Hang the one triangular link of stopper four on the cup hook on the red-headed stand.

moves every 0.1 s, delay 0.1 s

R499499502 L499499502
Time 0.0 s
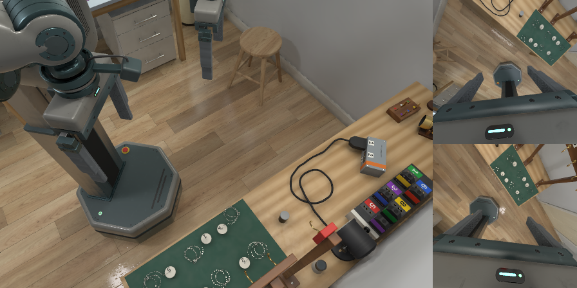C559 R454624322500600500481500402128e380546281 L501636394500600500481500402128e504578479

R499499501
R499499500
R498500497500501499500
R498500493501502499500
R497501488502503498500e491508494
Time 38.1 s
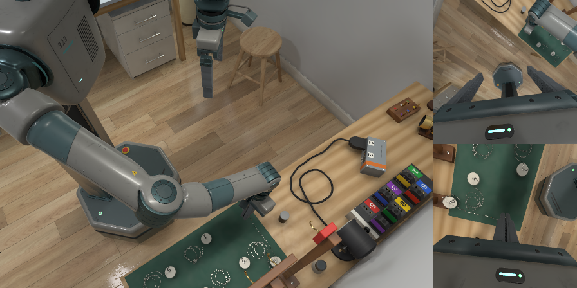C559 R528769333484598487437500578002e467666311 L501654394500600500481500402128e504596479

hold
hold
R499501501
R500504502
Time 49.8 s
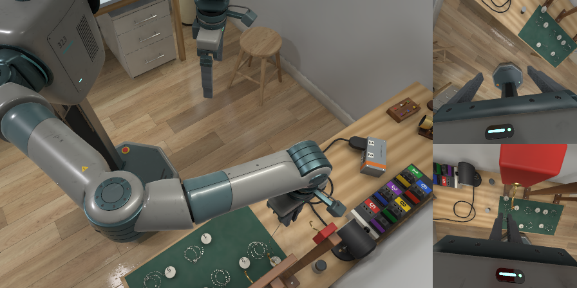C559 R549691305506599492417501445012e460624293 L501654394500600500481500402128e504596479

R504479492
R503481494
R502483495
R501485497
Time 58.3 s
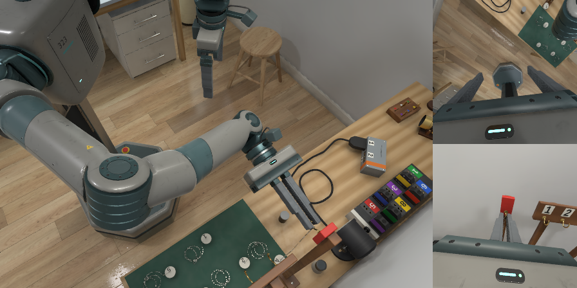C559 R556666295555523419417500444010e462615296 L501654394500600500481500402128e504596479

hold
R500499502500500500497
hold
hold
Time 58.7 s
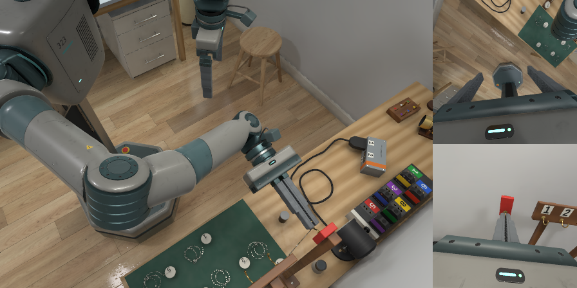C559 R555666294554522419417500444003e462615296 L501654394500600500481500402128e504596478

R500499502500500500506
hold
hold
R499499502
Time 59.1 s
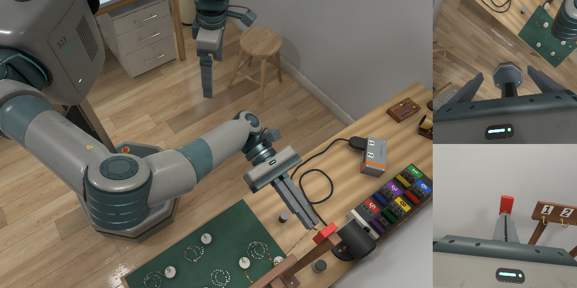C559 R555666294554522419417500445003e462615296 L501654394500600500481500402128e504596479

hold
hold
hold
hold
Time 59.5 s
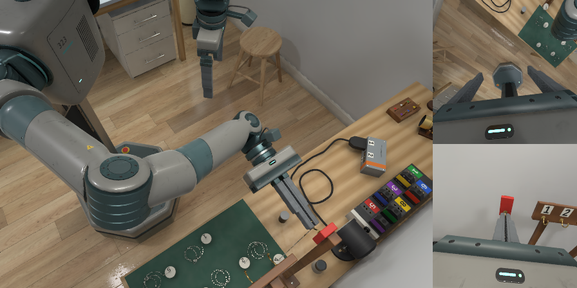C559 R555666294554522419417500445003e462615296 L501654394500600500481500402128e504596479

hold
hold
hold
hold
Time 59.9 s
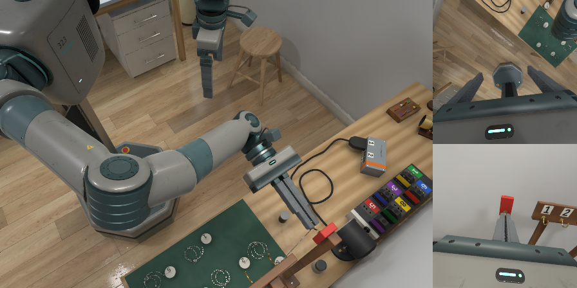C559 R555666294554522419417500445003e462615296 L501654394500600500481500402128e504596479

hold
hold
hold
hold
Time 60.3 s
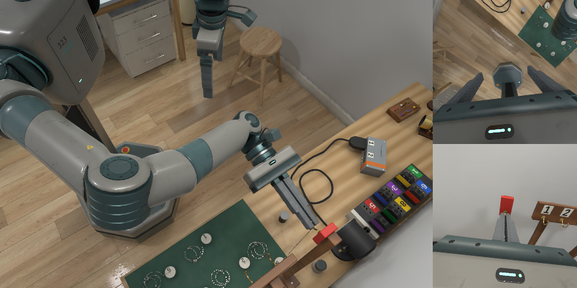C559 R555666294554522419417500445003e462615296 L501654394500600500481500402128e504596479

hold
hold
hold
hold
R499499502500500500527
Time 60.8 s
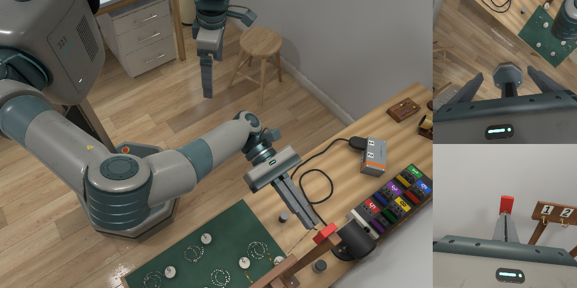C559 R555666294554522419417500445003e462615296 L501654394500600500481500402128e504596479

hold
hold
R499498501
hold
hold
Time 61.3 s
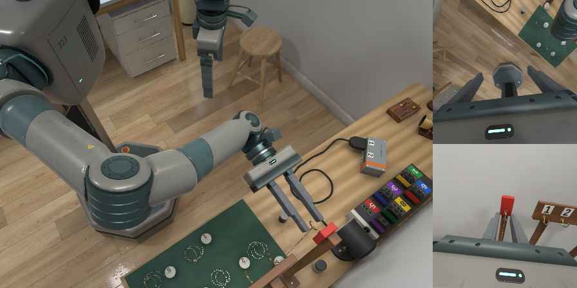C559 R556666295554522419417500445030e462615296 L501654394500600500481500402128e504596479

hold
R497497503
R495496507501500501500
R491493513503500502500
R488491517506500504500
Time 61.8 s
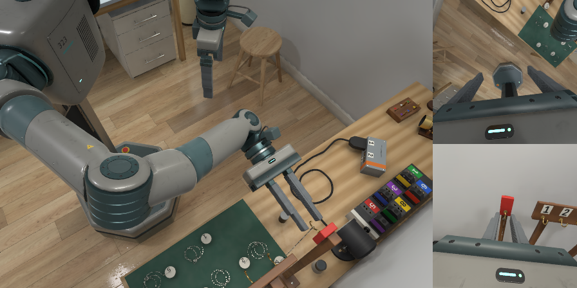C559 R555665296554523419417500445030e462615296 L501654394500600500481500402128e504596479

R486487519510500507500
R486484519514500509500
R488482517516500511500
R490481515517500512500
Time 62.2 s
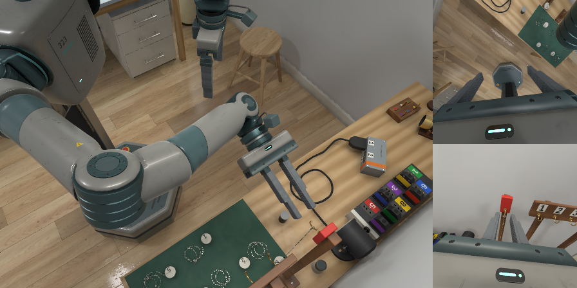C559 R551661301552537423417501445030e460611295 L501654394500600500481500402128e504596479

R492479512517500512500
R492477510516500511500
R493476510513500509500
R493476509510500507500
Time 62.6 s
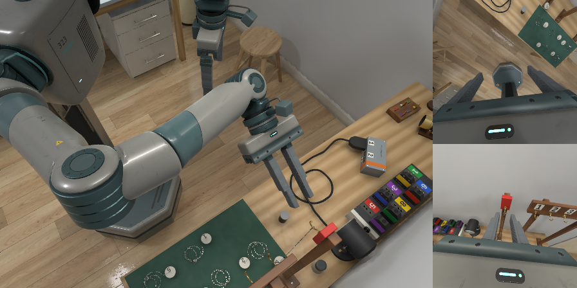C559 R548654305545558433417500445030e456604294 L501654394500600500481500402128e504596479

R495481507
R497486505503500502500
R498493503
hold
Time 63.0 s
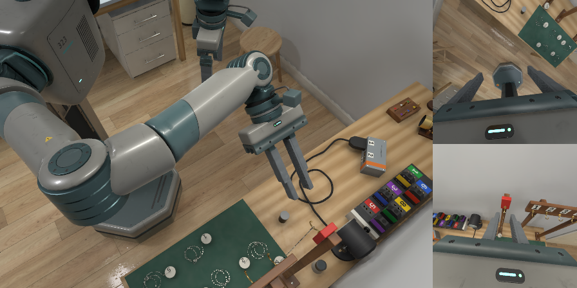C559 R547649307542565437417500444030e455600294 L501654394500600500481500402128e504596479

hold
hold
hold
hold
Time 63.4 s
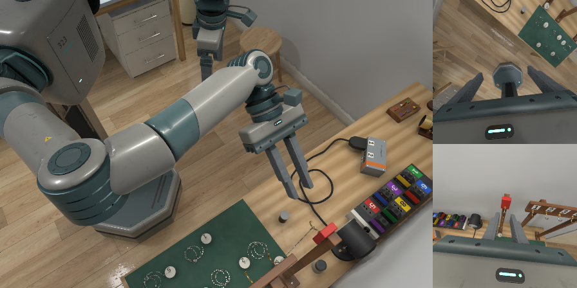C559 R547648307542565437417500444030e454600294 L501654394500600500481500402128e504596479

hold
hold
hold
hold
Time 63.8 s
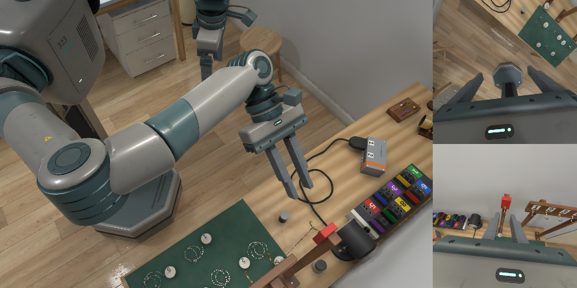C559 R547648307542565437417500444030e454600294 L501654394500600500481500402128e504596479

done
